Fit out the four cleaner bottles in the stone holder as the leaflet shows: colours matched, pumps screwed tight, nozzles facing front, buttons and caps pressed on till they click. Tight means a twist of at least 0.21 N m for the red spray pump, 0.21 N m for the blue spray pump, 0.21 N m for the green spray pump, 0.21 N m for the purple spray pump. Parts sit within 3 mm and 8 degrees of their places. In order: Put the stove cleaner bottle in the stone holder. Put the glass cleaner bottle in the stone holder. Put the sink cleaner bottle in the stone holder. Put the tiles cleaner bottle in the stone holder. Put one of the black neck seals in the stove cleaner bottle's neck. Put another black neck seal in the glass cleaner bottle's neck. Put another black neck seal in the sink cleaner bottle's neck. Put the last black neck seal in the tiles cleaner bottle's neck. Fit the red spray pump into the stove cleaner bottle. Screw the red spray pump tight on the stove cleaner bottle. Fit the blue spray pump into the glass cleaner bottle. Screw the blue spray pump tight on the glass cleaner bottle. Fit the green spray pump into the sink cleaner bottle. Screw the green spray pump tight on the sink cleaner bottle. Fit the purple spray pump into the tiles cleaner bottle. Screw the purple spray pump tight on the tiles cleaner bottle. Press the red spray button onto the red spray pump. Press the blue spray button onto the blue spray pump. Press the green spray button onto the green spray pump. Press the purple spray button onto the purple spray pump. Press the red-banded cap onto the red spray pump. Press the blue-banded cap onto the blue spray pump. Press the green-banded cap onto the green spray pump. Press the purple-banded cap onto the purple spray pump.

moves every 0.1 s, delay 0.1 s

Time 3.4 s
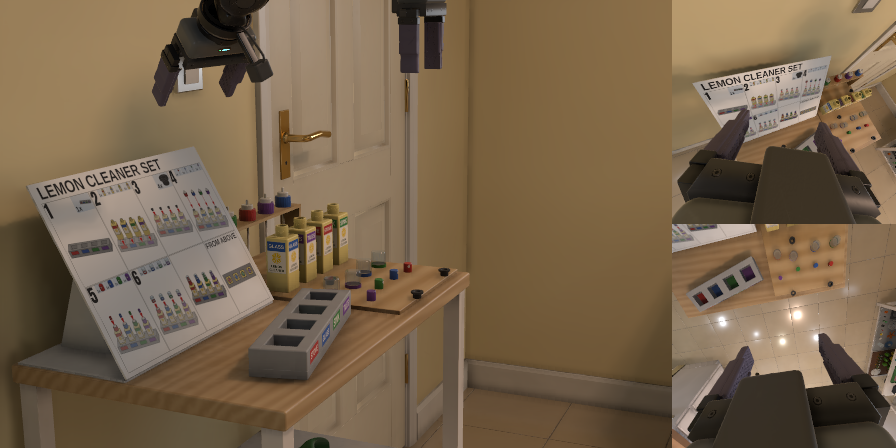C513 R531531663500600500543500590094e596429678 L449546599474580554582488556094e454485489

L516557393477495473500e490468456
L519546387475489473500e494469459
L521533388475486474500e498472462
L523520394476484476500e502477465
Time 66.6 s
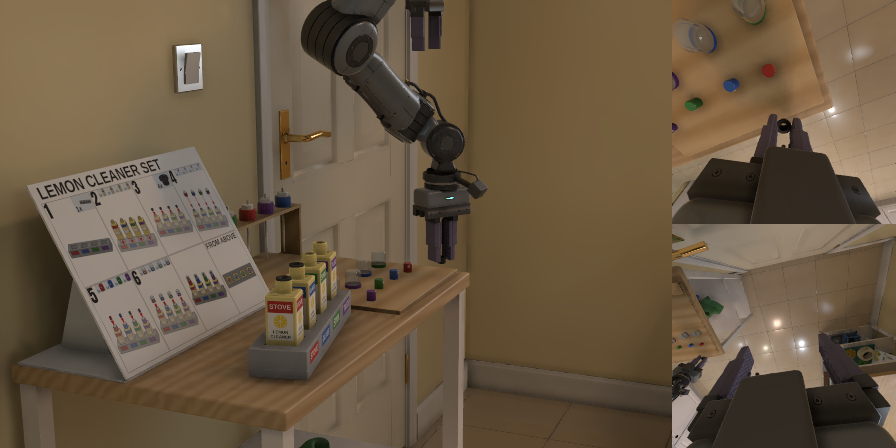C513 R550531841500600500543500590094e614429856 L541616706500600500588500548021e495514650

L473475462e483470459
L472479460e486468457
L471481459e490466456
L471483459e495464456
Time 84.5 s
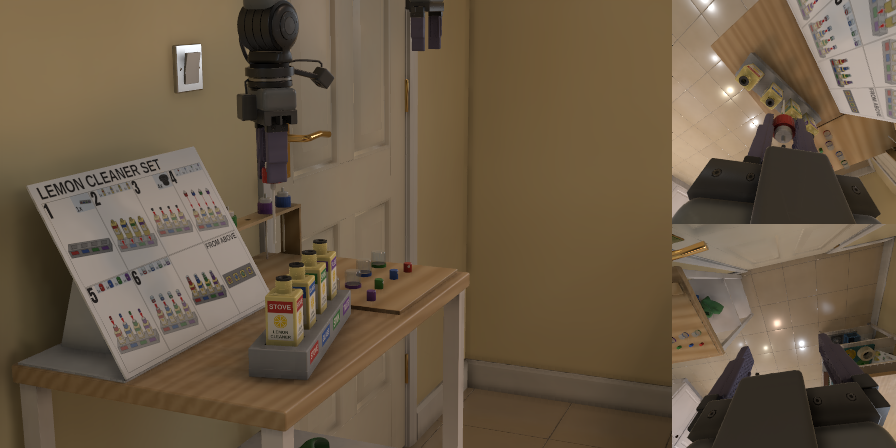C513 R550531841500600500543500590094e614429856 L475568611500600500456500590030e522447583

L509502457500485500500
L506505469500489500500
L504508481499494500500
L502506492499497500500
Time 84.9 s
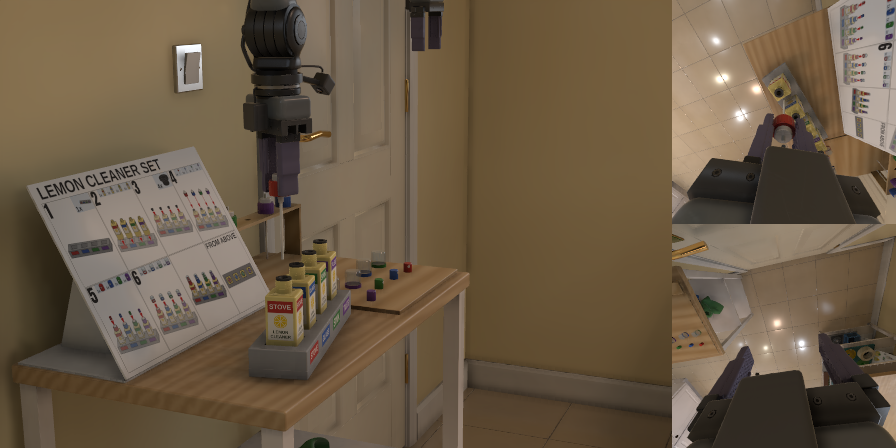C513 R550532841500600500543500590094e614429856 L478570596500600500441500581030e526445582

L501502497500499500500
hold
hold
L500508501
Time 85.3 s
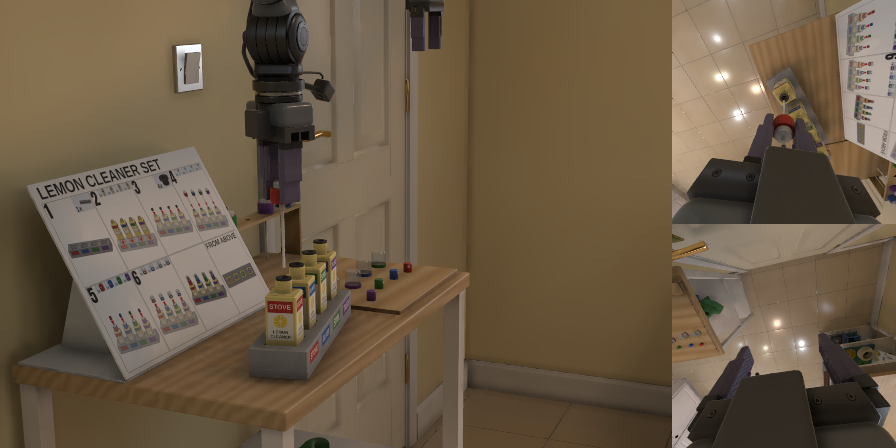C513 R550531841500600500543500590094e614429856 L478570595500600500440500580030e526445582

L500516501
L500519500
L500521499
L499527500
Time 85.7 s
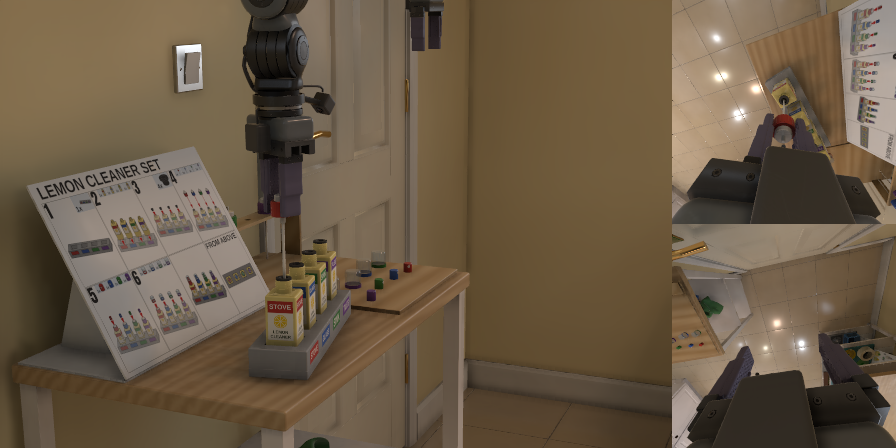C513 R550531841500600500543500590094e614429856 L478578595500600500440500580030e521449583

L500532501
L500533500
L500531500
L500524500
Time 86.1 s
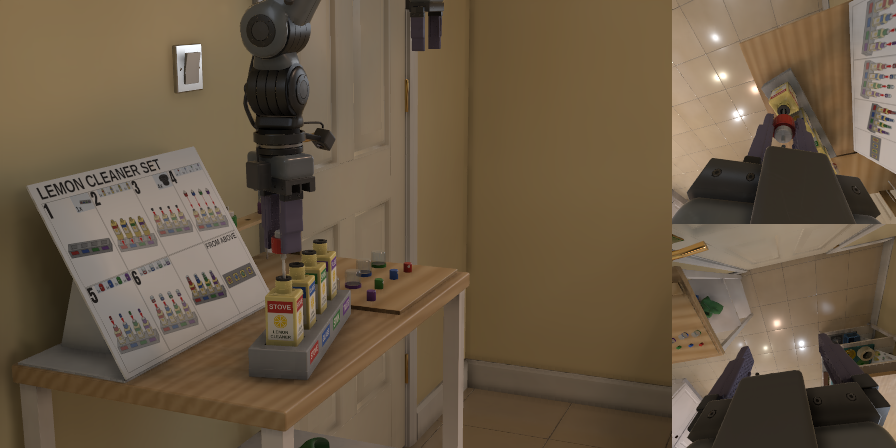C513 R550531841500600500543500590094e614429856 L478593596501600500440500580030e511456588

L501516500
L501512500
L499509500
L499505500
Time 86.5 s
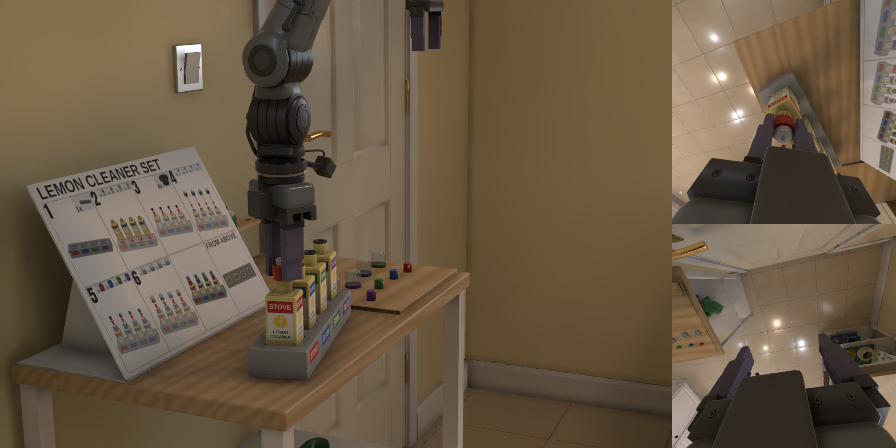C513 R550531841500600500543500590094e614429856 L478599596500600500440500580030e508460590

hold
hold
L500502500500522500500
L500502500500544500500
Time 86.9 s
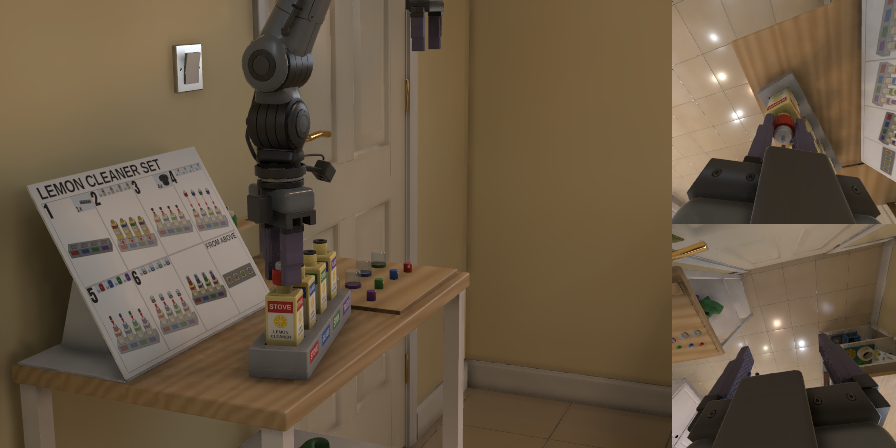C513 R550532841500600500543500590094e614429856 L478599596500600500460500592030e508460590

L500502500500552500500
L500502500500552500500
L500502500500552500500
L500502500500552500500
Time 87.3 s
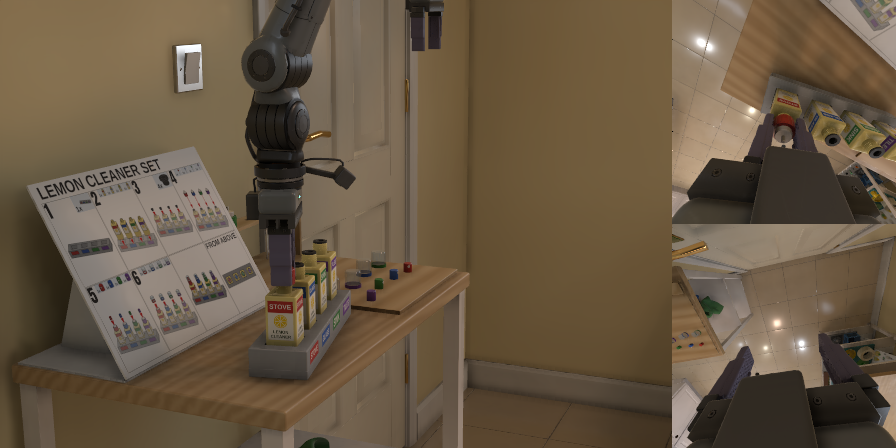C513 R550532841500600500543500590094e614429856 L478599596501600500527500596030e508460590

L500502500500553500500
L500502500500553500500
L500502500500552500500
L500502500500552500500
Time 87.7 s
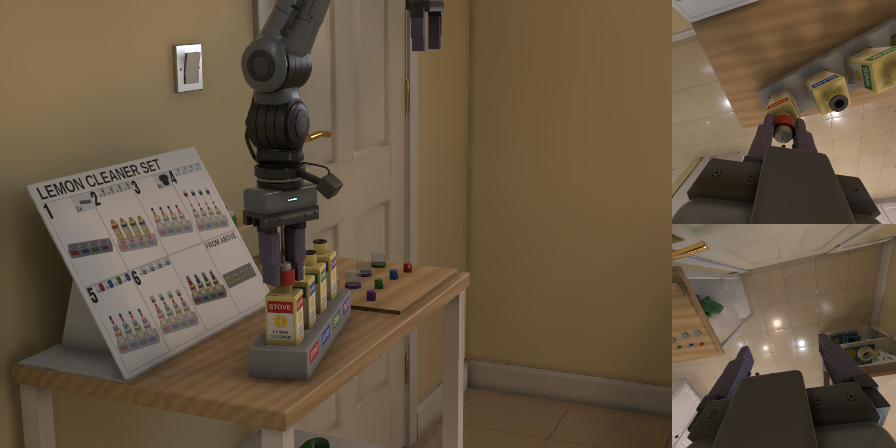C513 R550532841500600500543500590094e614429856 L478599596501600500592499540030e508460590

L500502500500553500500
L500502500500553501500
L500502500500553501500
L500502500500552500500
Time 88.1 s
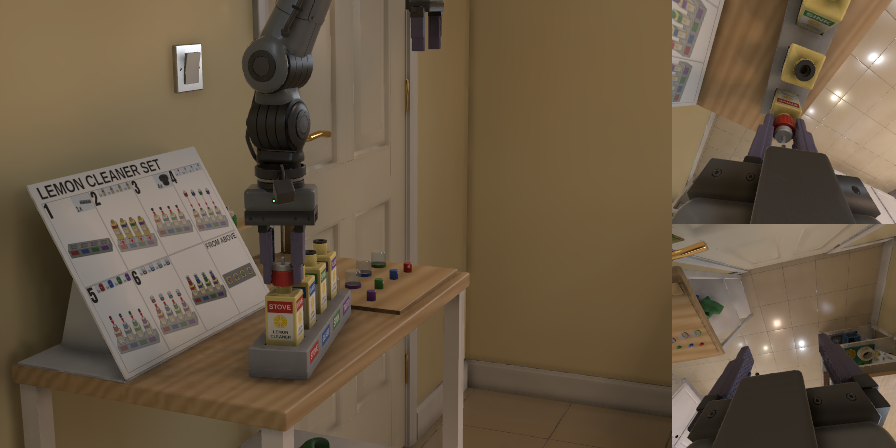C513 R550532841500600500543500590094e614429856 L478599596500600500596500471030e508460590

L500502500500552500500
L500502500500553500500
L500502500500553500500
L500502500500552500500
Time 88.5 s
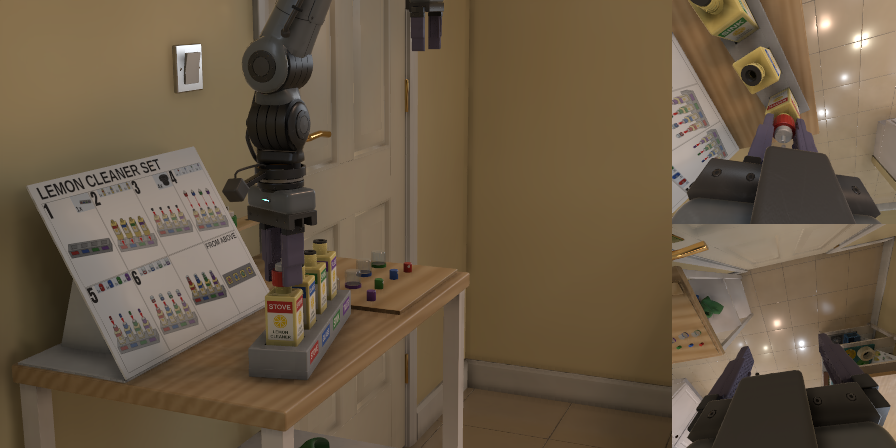C513 R550532841500600500543500590094e614429856 L478599596500600500547500412030e508460590

L500502500500552501500
L500502500500553501500
L500502500500553500500
L499502500500552500500
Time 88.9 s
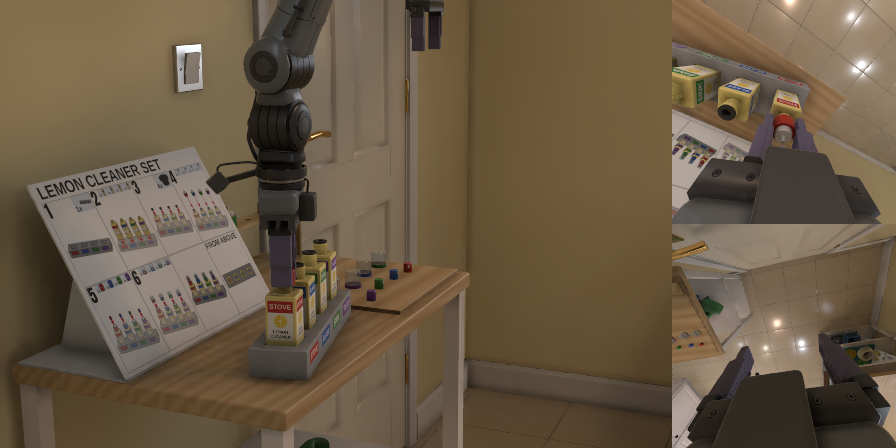C513 R550532841500600500543500590094e614429856 L478599596500600500470500404030e508460590

L499502500500552500500
L500502500500553500500
L500502500500553501500
L500502500500553501500
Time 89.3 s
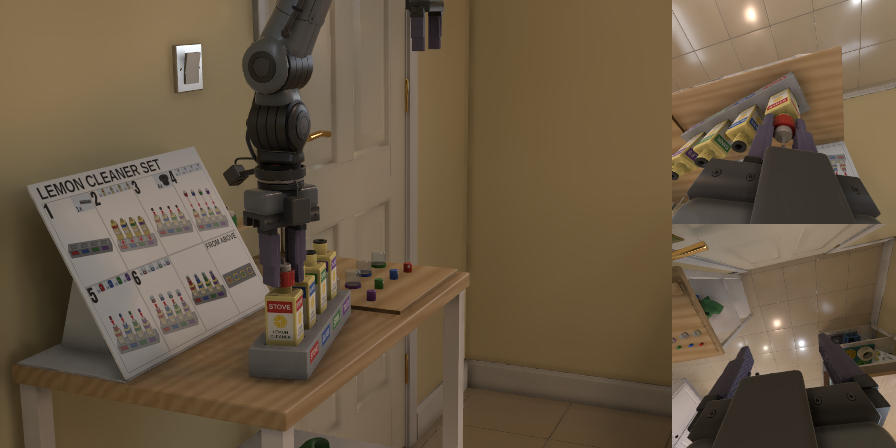C513 R550532841500600500543500590094e614429856 L478599595500600500411500454030e508460590

L500502500500552500500
L500502500500549500500
L500502501500531500500
hold
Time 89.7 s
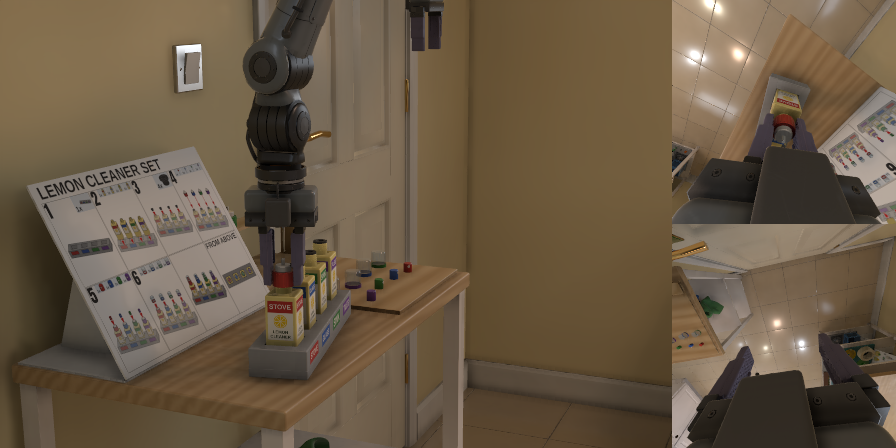C513 R550532841500600500543500590094e614429856 L478599595500600500401500517030e508460590

hold
hold
L500500500
hold
hold
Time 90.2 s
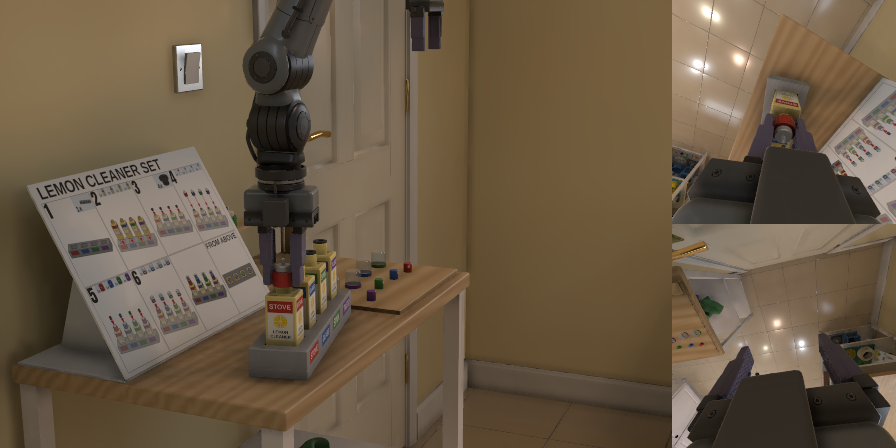C513 R550531841500600500543500590094e614429856 L478599595500600500402500518030e508460590

hold
L500500500500500500511
hold
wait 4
L500501500500492500500
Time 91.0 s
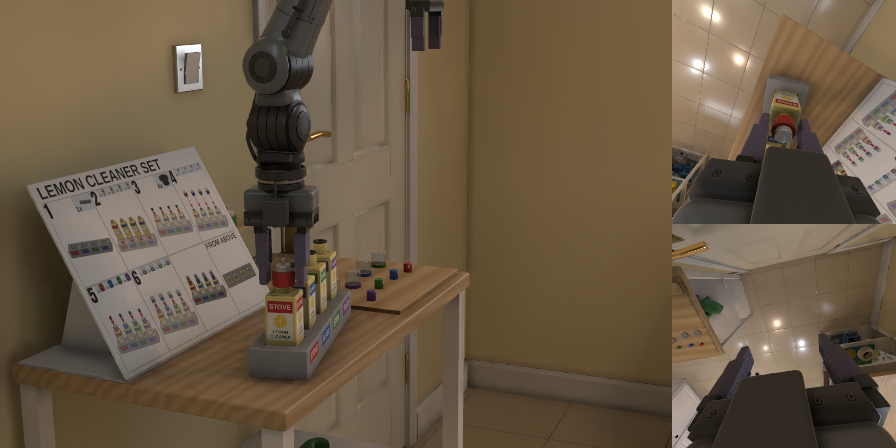C513 R550531841500600500543500590094e614429856 L478599595500600500402500518041e508460590

L500501500500471500500
L500501500500454500500
L500501500500448500500
L500501500500446500500
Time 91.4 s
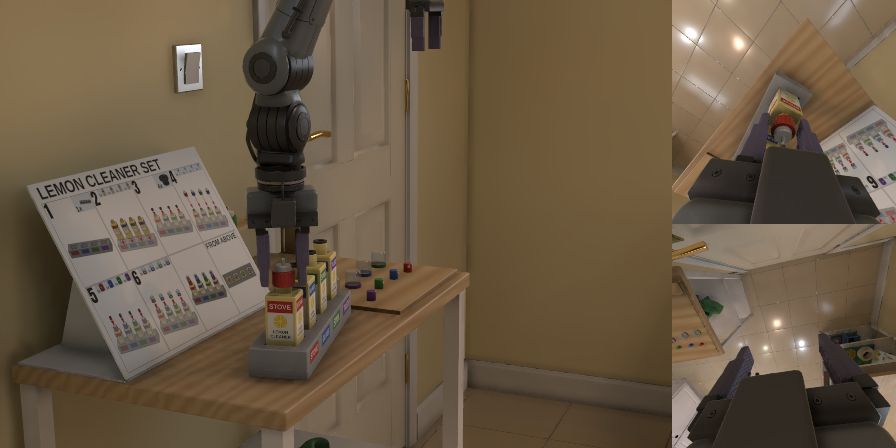C513 R550531841500600500543500590094e614429856 L478600595500600500408500460041e508461590

L500500500500446500500
L500500500500447500500
L500500500500447500500
L500500500500447500500
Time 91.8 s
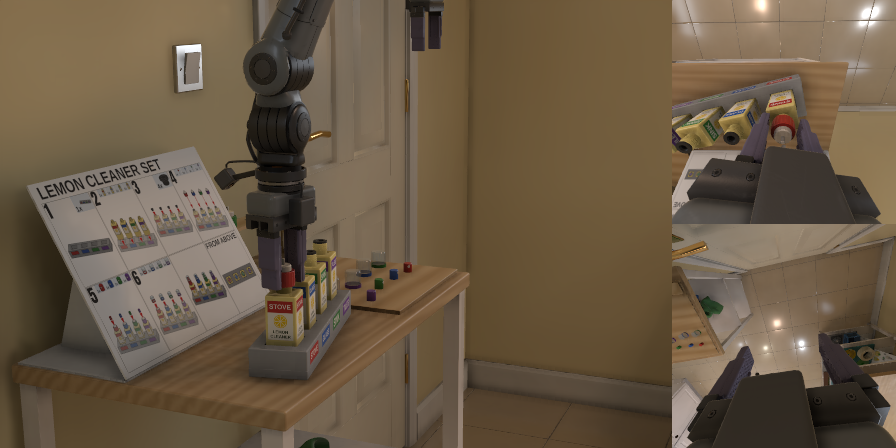C513 R550531841500600500543500590094e614429856 L478600595500600500457500410041e508461590

L500500500500447500500
L500500500500446499500
L500500500500446499500
L500500500500447500500
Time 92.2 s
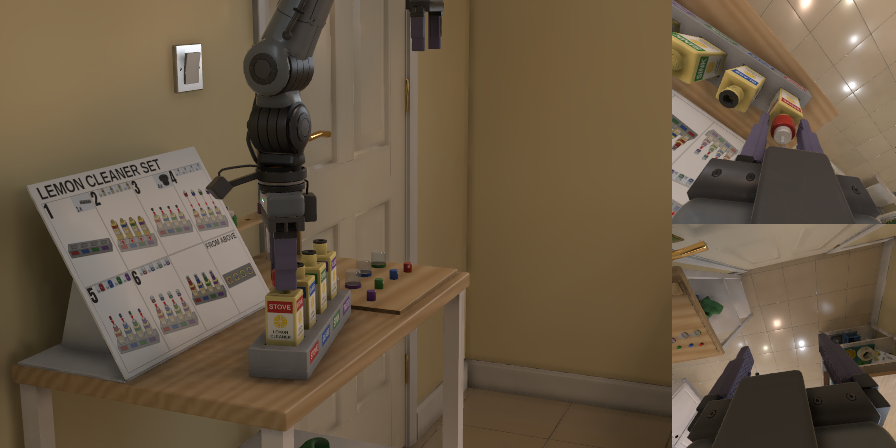C513 R550531841500600500543500590094e614429856 L478600595500600500537500407041e508461590

L500500500499447500500
L500500500499447500500
L500500501500446500500
L501500500500446500500
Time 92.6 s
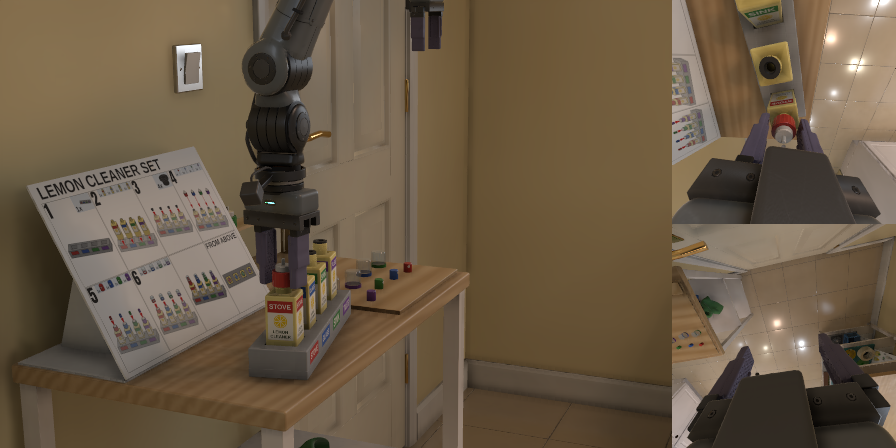C513 R550531841500600500543500590094e614429856 L478600596500600500596500473041e508461590

L499500500500447500500
L500500500500447500500
L500500500500446500500
L500500500500447500500
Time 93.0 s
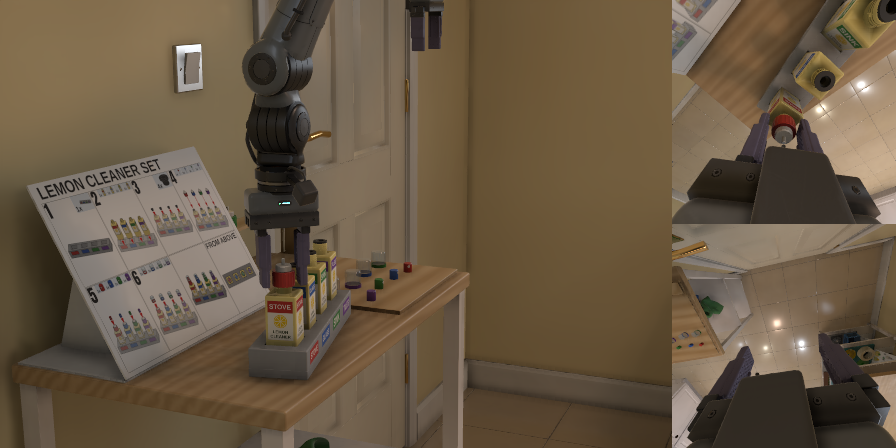C513 R550531841500600500543500590094e614429856 L478600596500600500590500543041e508461590

L500500500500447500500
L500500500500447500500
L500500500500447500500
L500500500500446500500
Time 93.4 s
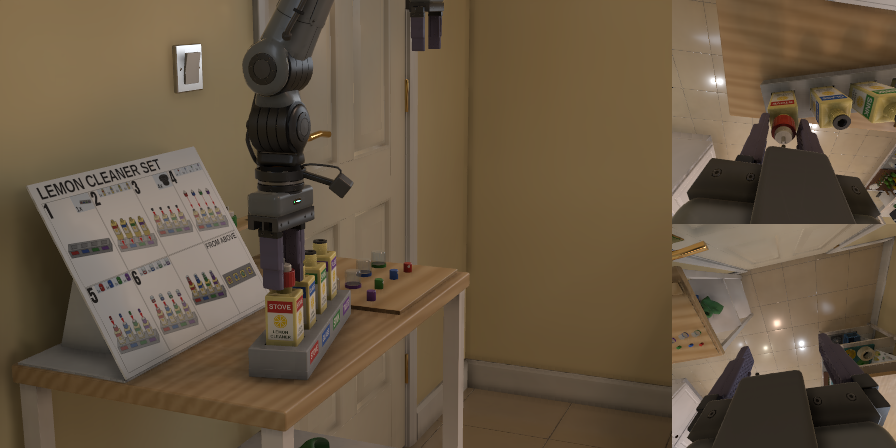C513 R550531841500600500543500590094e614429856 L478600596500600500522500598041e509461590

L500500500500446500500
L500500500500447500500
L500500500500447500500
L501500500500455500500
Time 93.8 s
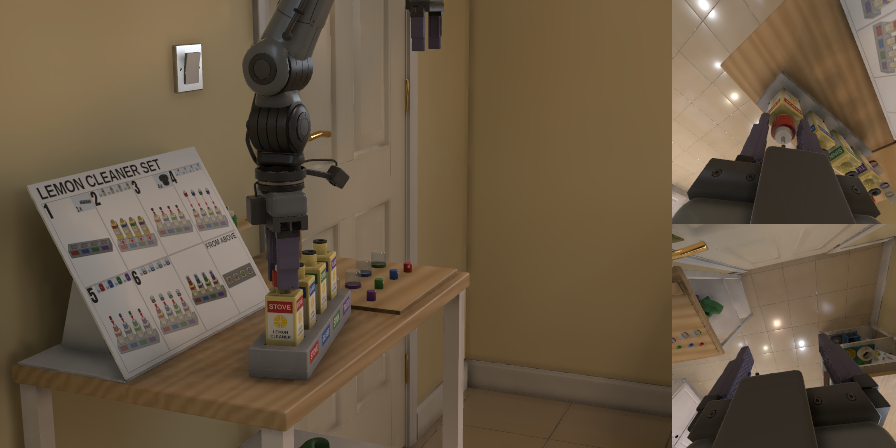C513 R550531841500600500543500590094e614429856 L478600595500600500443500582041e509461590

L500500500500476500500
hold
hold
L500500500500500500472
